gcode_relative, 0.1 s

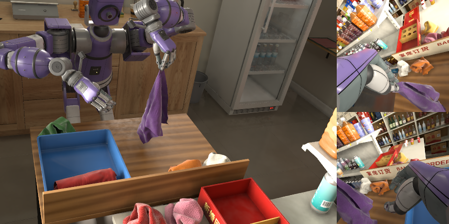R 530 -60 242, 1 82 -58, 100 -1 0, 31, tips 15 24 124, 21 70 125, 4 69 126, -12 70 121. L 531 133 381, -5 11 -99, -86 -50 -1, 0, tips 14 -38 125, 20 -51 126, 4 -48 126, -13 -47 121. Base. Camera 1634 -404 927, -75 41 -52, 39 91 16

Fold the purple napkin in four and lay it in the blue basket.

T1 G91 G1 X0.0 Y0.0 Z0.0 A0.0 B0.0 C0.0 S31.1
T2 G91 G1 X-2.3 Y-0.1 Z6.6 A-1.1 B-2.5 C1.3 S0.0
